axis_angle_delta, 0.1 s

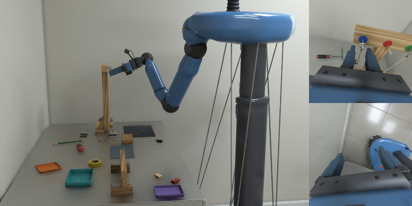R 273 -423 838, 3 -4 -100, -100 3 -4, 94. L 587 403 1173, 49 80 -35, 85 -52 0, 30. Base. Camera -1338 1578 1430, 78 -60 -19, -61 -79 -1

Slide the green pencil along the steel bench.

right position: 0.0 0.0 0.0
left position: -0.6 -0.9 0.1
base: 0.0 0.0 0.0
